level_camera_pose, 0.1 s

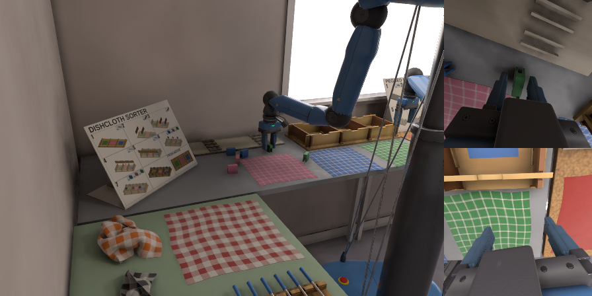R 881 517 1598, 0 100 0, 88 0 47, 93. L 219 604 1496, 0 100 0, 87 0 49, 37. Base. Camera 629, 0 38 93, 100 0 0
R720629649500600500588500547093 L555651624500600500587500549037 B500500500

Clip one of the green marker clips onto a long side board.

L555651624500600500587500549000
